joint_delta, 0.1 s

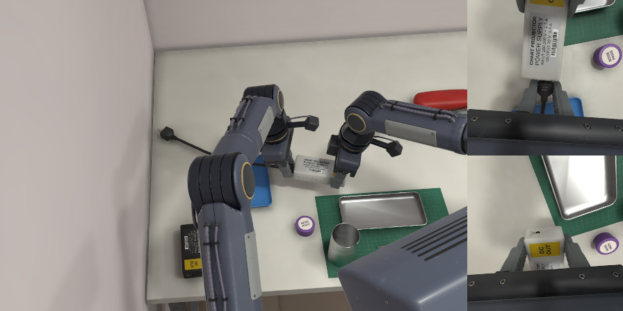R joints 10 48 35 85 -44 61 -28, 545 -97 69, 6 14 -99, -93 38 0, 52. L joints -16 58 -1 61 -3 68 86, 580 12 69, -10 -25 -96, -93 37 0, 22. Torso joints 458. Camera -176 220 1165, 59 -6 -80, -16 -99 -4

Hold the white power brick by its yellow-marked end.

R502499502501502498498490 L499500499501500499501515
